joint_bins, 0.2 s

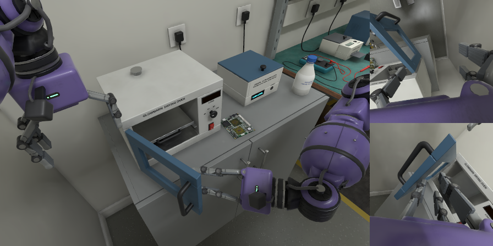R joints 84 51 -92 138 -31 -71 -119, 481 102 128, 76 62 -19, 61 -59 53, 26. L joints 123 84 -77 92 -75 98 -144, 607 298 294, 0 0 -100, 0 100 0, 128. Torso joints 393. Camera 254 243 591, 64 -32 -69, -51 -86 -8

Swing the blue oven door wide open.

129 96 131 120 137 96 109 52 128 128 128 127 128 128 128 255 128
